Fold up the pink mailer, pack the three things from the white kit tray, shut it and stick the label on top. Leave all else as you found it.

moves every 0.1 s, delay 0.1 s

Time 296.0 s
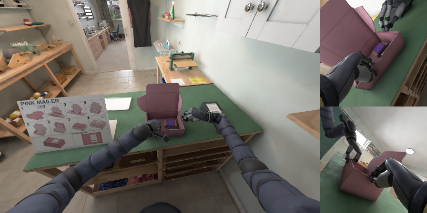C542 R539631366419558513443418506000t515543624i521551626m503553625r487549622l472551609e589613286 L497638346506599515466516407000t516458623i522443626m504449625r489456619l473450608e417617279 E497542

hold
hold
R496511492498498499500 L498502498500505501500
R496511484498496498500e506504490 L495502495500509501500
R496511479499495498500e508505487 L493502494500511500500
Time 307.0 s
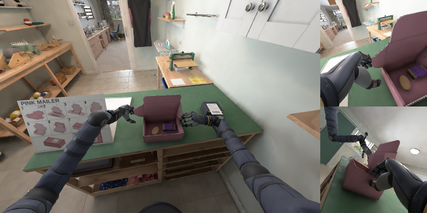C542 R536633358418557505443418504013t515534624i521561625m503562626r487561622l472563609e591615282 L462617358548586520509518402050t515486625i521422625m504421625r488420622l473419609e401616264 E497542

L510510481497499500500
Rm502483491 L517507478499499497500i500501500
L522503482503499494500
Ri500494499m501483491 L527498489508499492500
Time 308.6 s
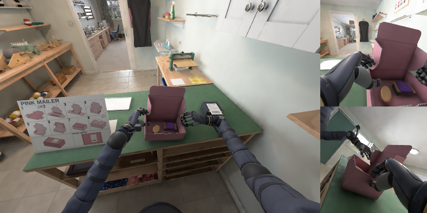C542 R537633358418557506443418504010t515533624i521559625m505557624r487561622l472563609e591615281 L482614355559563550527543414050t515486625i521421626m504421625r488420622l473419609e423632249 E497542

Rm500492498
Rt500502500i500499500m499492499 Le491496505
Rm499493499 L501500502e476490512
Ri500499500 Le465483518
Ri500499500m500493499 Le462478520
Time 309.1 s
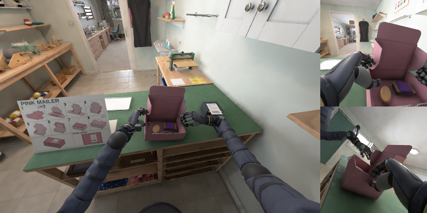C542 R537632358418557506443418504011t515533624i521560625m504558624r487561622l472563609e591615282 L482614355559563550527543414050t515486625i521420626m504421625r488420622l473419609e418630251 E497542

Rm500494499 Le464475521
Le467474521
Rm500495499 Le470472522
Le473470522
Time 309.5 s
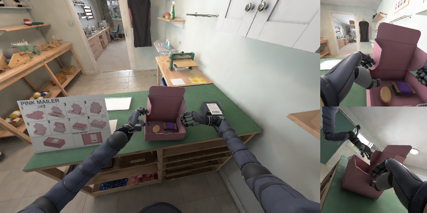C542 R537633358418557506443418504011t515534624i521560625m504559625r487561622l472563609e591615281 L483614355559563550527543414051t515486625i521420626m504421625r488420622l473419609e403620259 E497542

Li501500499e477469522
Rm501495500 Le480469522
Ri499499499 Le486476516
hold
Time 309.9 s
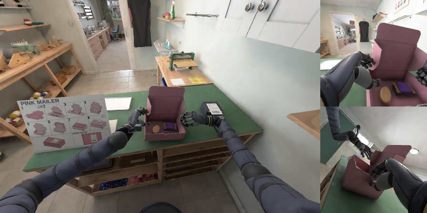C542 R537633358418558506443418504011t515534624i521561626m504559625r487561622l472563609e591615281 L482614355559563551527543414050t515486625i521420625m504421625r488420622l473419609e393608268 E497542

Rt500499500i499498499
Li500499501
Rm500495499
Ri500497499
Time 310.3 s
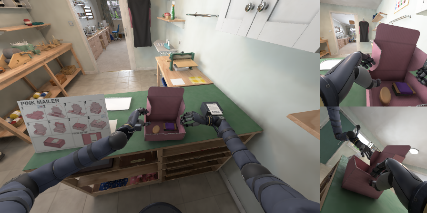C542 R537633358418557506443418505012t515534624i520562625m504560625r487561622l472563609e591615281 L482614355559563550527543414050t515486625i521420625m504421625r488420622l473419609e391605270 E497542

hold
Ri500496499 L502501502
Ri500496500 L510502506499498501500
L518502511499497502500i501500500
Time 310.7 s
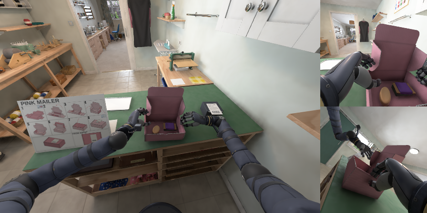C542 R537633358418558506443418505013t515533624i521562625m504561625r487561622l472563609e591615281 L483614355559563550527543414050t515486625i521420625m504421625r488420622l473419609e391605270 E497542

Ri500495499 L518503518502498502500
L512505524505499501500e517506511
L506506525506498499500e515506507
Ri500494498 L504506522506497499500
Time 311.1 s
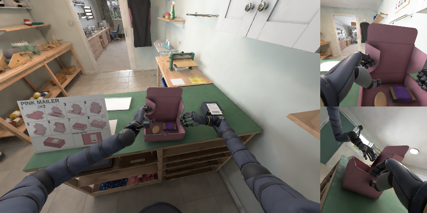C542 R537633358418557506443418505013t515533624i521562626m504561625r487561622l472563609e591615281 L488615361556563554529546416050t515486625i521422625m504421625r488420622l473419609e399609275 E497542

Rm500493499 L503505514
Ri500493498
Li500498501m500499500
Ri500492497
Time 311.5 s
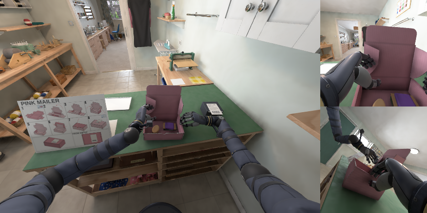C542 R537633358418557506443418505014t515534624i521563626m504562626r487561622l472563609e591615281 L489616367555559559532550420049t515486625i522421625m504421625r488420622l473419609e403611276 E497542

Rm500492498
Ri500491497 Li500498500m501499500
Rm500491497
Rm501491497 L501501503
R500510500i499491497 L499504507502503498500m500499500
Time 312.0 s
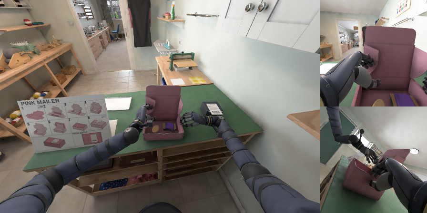C542 R537633358418557506443418505013t515534624i522562625m503562626r487561622l472563609e591615281 L490616367555559559532550420050t515486625i521421626m504421625r488420622l473419609e404611276 E497542

R500511500m501491497 L497508513503506497500
Ri499490497 L497511518503504498500i500498499
R501512500 L500509521503500498500i500499499
Rm501490497 L502506516503499499500i500500499
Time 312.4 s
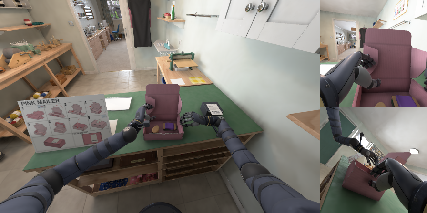C542 R537633358418557506443418504013t515534624i521562626m504562626r487561622l472563609e591615282 L489619372560555558529553420050t515486625i521420625m504422625r488420622l473419609e406613275 E497542

Ri499489497 L502503508i500501500
Ri499488497 L501502504
Rm500489496 Lm499497501
hold
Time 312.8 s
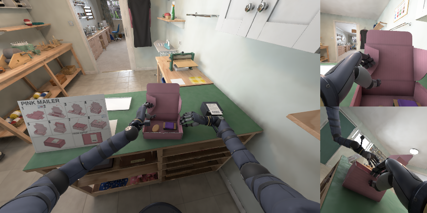C542 R537633359418557506443418504014t515534624i521562626m504562626r487561622l472563609e591615282 L489619375560553560530554422050t515486625i521420625m505422625r488421621l473419609e407613275 E497542

Ri499487496m500488495 L499503506499504499500
L498504508498508498500r499499500
Ri499487495 L494502496496508499500
Ri499487495 L492499478492506502500e469477500
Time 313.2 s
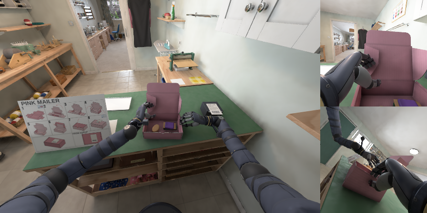C542 R537633359418557506443418504013t515534624i521562626m504562626r487561622l472563609e591615282 L489620376564553556527554420050t515486625i521421625m504420626r488421621l473419609e405612276 E497542

Ri499486495 L490497471489505505500e463467502
L488496474488505508500r501500500
Rm501488496 L485495479487505509500m500501500
Ri500487495 L483494482487505510500
